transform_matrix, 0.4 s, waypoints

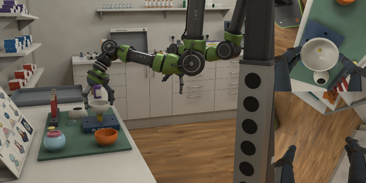R 538 -222 59, 42 0 -91, 91 0 42, 126, tips 0 -75 146, 12 74 147, -12 74 147. L 394 474 118, 0 0 -100, 21 98 0, 92, tips 0 55 145, 12 -54 146, -12 -55 146. Base. Camera -559 1181 448, 69 -68 -23, -71 -71 -2
right matrix: 0.000 0.907 0.420 0.538 1.000 -0.001 0.002 -0.222 0.002 0.420 -0.907 0.059; gripper: 0.126; thumb: 0.000 -0.075 0.146; index: 0.012 0.074 0.147; middle: -0.012 0.074 0.147
left matrix: -0.978 0.210 0.001 0.394 0.210 0.978 0.000 0.474 -0.001 0.000 -1.000 0.118; gripper: 0.092; thumb: 0.000 0.055 0.145; index: 0.012 -0.054 0.146; middle: -0.012 -0.055 0.146
base: 0.000 0.000 0.000

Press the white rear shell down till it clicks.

left matrix: -0.978 0.210 0.011 0.396 0.210 0.978 0.005 0.472 -0.010 0.007 -1.000 0.132; gripper: 0.094; thumb: 0.000 0.056 0.145; index: 0.012 -0.054 0.147
